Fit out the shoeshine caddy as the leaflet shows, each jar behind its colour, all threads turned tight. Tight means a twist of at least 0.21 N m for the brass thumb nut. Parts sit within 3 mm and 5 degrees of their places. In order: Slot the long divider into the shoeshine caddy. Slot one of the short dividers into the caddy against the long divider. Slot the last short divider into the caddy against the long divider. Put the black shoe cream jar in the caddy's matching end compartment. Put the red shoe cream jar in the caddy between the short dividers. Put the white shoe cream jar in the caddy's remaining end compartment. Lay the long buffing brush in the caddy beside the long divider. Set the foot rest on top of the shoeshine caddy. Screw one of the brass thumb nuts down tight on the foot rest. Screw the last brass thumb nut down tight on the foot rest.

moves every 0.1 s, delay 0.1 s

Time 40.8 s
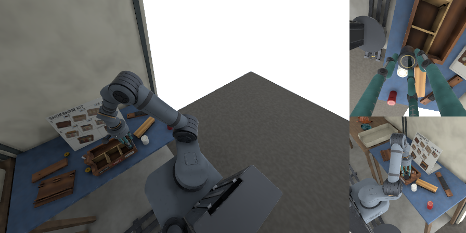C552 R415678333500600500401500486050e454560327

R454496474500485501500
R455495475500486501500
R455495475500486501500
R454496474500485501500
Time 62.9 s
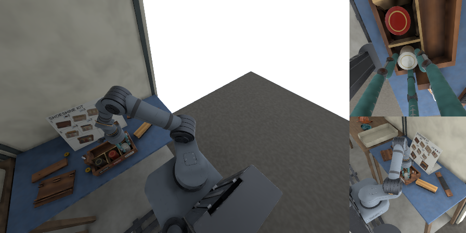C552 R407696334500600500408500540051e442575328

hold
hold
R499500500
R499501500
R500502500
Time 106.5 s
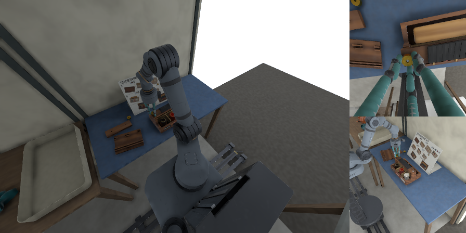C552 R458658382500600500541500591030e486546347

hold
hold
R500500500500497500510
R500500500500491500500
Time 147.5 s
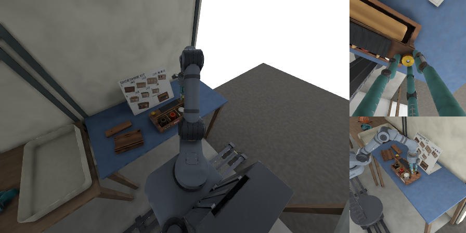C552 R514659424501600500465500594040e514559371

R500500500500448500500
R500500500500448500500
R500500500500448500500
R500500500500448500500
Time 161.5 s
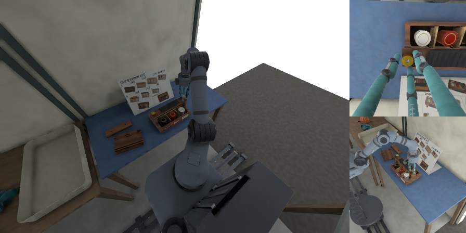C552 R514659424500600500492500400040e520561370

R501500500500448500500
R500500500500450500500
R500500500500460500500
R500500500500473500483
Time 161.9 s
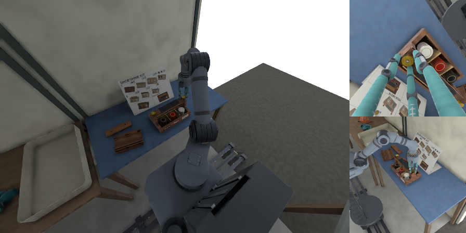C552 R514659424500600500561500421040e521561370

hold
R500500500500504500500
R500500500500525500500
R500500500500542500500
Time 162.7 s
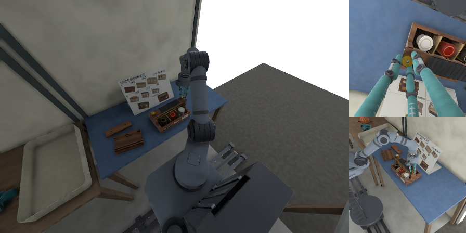C552 R514659424500600500501500400029e520561371

R500500500500552500500e501501500
R500500500500553501500
R500500500500553501500
R500500500500552500500
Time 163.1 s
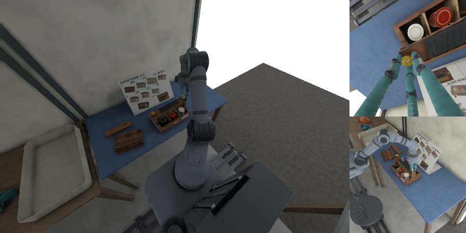C552 R514659424500600500430500428029e519561371

R500500500500551500500
R500500500500552500500
R500500499500552500500
R500500499500552500500
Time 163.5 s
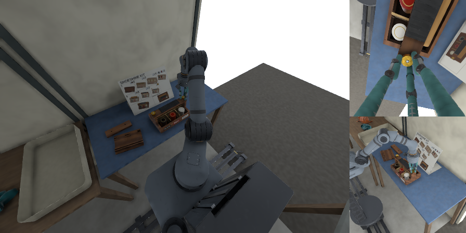C552 R514659424500600500400500497029e518560371

R500500499500552500500
R500500499500553501500
R500500499500552501500
R500500499499551500500
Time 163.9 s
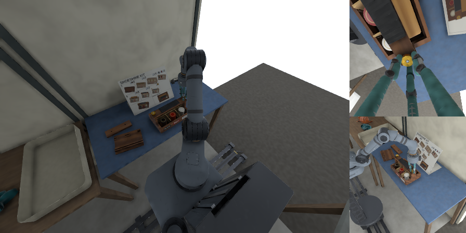C552 R514659424500600500426500567029e516559371

R500500499499551500500
R500500499500552500500
R500500499500553500500
R500500499500552500500
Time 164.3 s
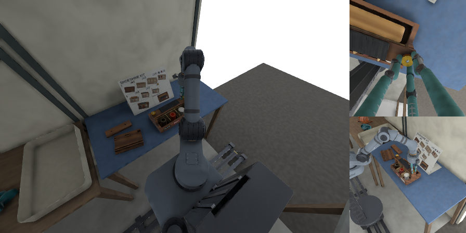C552 R514660424500600500493500600029e515559371

R500500499500552501500
R500500499500552501500
R499500499500552500500e499500500
R499500499499551500500
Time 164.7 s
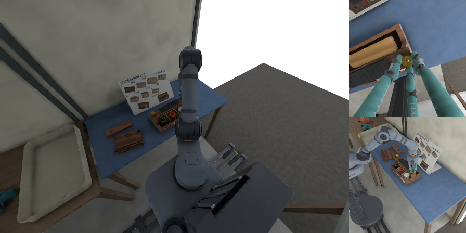C552 R514660424500600500565500576029e513559371

R499500499499540501500
R499500499500528500500
R499500499500515500500
hold
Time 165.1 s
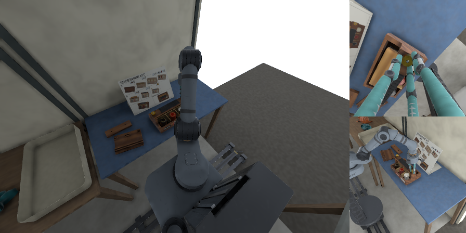C552 R514660424500600500594500533029e512559371

hold
R500500500
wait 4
R500500500500500500510
hold
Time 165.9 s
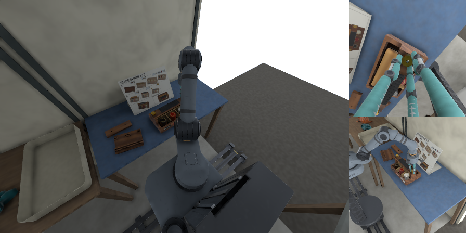C552 R514660424500600500595500532029e512559371

hold
hold
R500500500500496500500
R500500500500487500500
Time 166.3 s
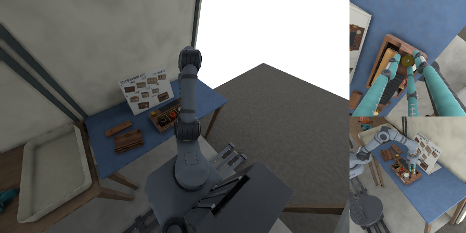C552 R514660424500600500595500532040e512559371

R500500500500476500500
R500500500500465500500
R500500500500457500500
R500500500500453500500
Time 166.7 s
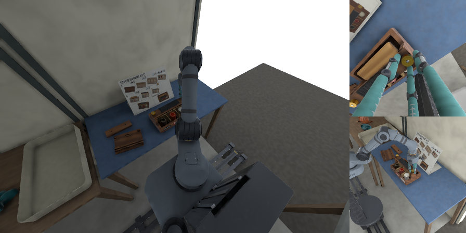C552 R514660424500600500574500567040e513559371

R501500500500456500500
R500500500500465500500
R500500500500477500500
R500500500500489500500
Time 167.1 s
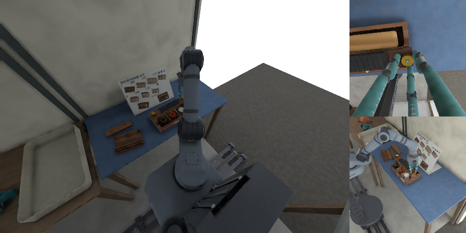C552 R514660424500600500525500597040e514559371

hold
hold
R500500500500501501483
hold
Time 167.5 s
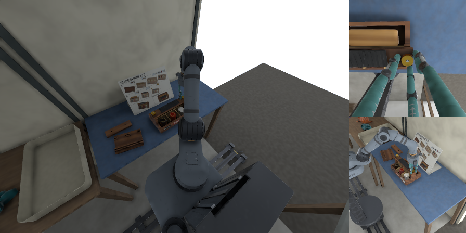C552 R514660424500600500520500598040e514559371

R500500500500500500500
hold
hold
hold
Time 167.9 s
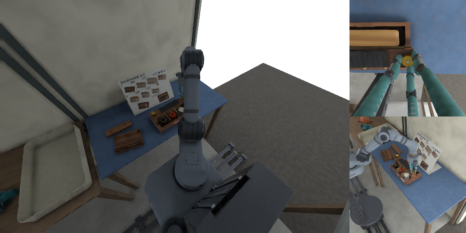C552 R514660424500600500520500598030e515559371

hold
hold
R501500500500508500500
R501500500500516500500
R501500500500519500500
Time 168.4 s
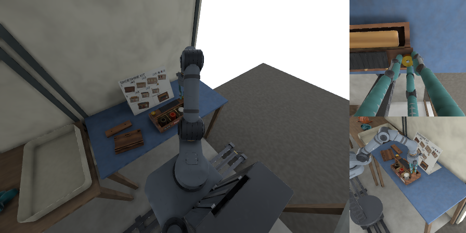C552 R514660424500600500527500596029e514559371

R501500500500519500500
R500500500500496500500
hold
hold
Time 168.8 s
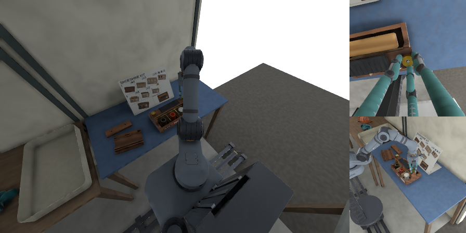C552 R514660424499600500534500594030e514559371

hold
hold
R501500500500500500511
hold
R500500500
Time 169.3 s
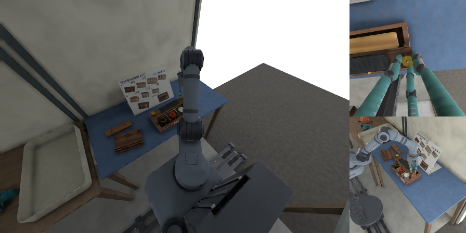C552 R514660424499600500533500594032e514559371

hold
hold
hold
hold
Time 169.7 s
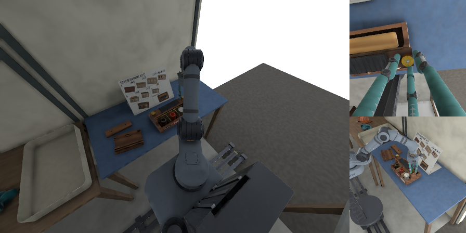C552 R514660424499600500533500594041e514559371

R500493500
R500485500
R501473498
R504463494500500500529
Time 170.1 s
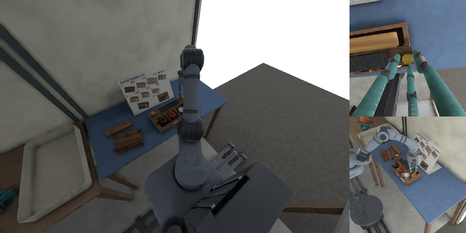C552 R514655424499600500533500594041e514558370

R508459488
R512462483
R511472485
R508483490
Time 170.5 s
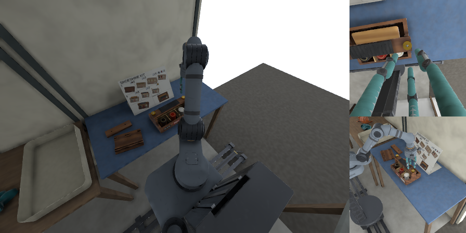C552 R518639419499600501533499594056e516551362

R504493495
hold
hold
hold
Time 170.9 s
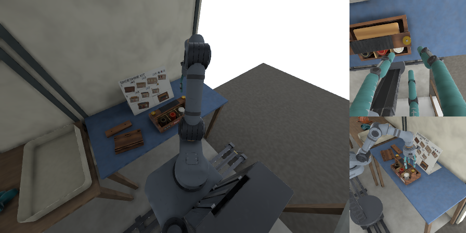C552 R519636417499600500533500594070e517549359

hold
hold
hold
hold
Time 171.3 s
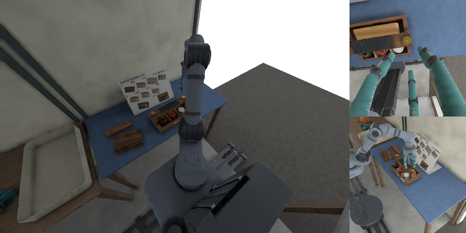C552 R519636417499600500533500594070e517549359

hold
hold
hold
hold
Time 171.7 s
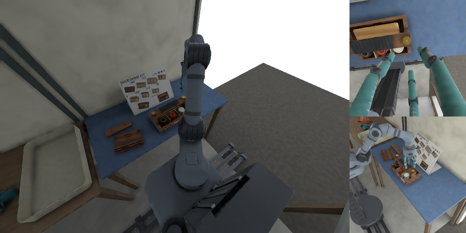C552 R519636417499600500533500594070e517549359

done
